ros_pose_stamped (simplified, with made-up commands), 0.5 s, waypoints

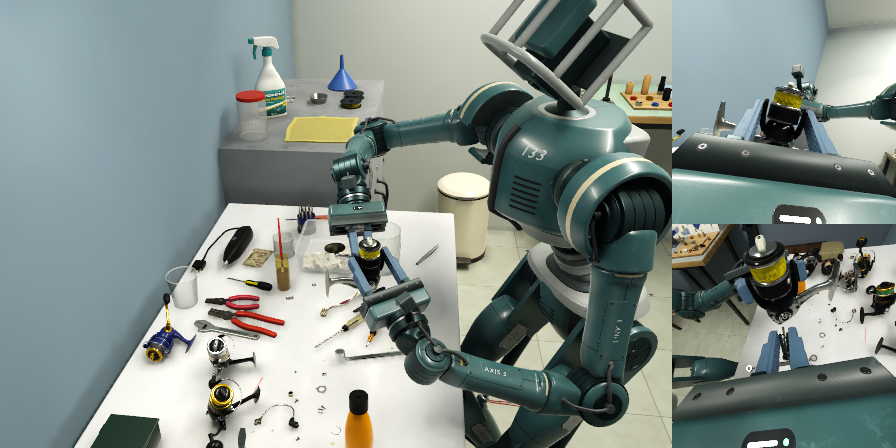R 421 14 967, 8 83 -55, 100 -9 2, 14. L 427 70 1010, 21 -87 44, -98 -22 5, 56. Base. Camera 691 967 1609, -19 -85 -49, -97 23 -2
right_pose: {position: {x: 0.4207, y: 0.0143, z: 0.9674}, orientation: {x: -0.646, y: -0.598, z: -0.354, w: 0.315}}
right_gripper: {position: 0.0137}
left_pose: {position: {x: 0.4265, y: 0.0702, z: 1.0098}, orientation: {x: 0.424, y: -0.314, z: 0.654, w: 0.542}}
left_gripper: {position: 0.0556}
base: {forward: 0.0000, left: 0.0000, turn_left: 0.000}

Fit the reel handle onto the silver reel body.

right_pose: {position: {x: 0.4338, y: 0.0173, z: 0.9694}, orientation: {x: -0.565, y: -0.673, z: -0.329, w: 0.345}}
right_gripper: {position: 0.0005}
left_pose: {position: {x: 0.4262, y: 0.0706, z: 1.0103}, orientation: {x: 0.423, y: -0.314, z: 0.655, w: 0.542}}
left_gripper: {position: 0.0464}
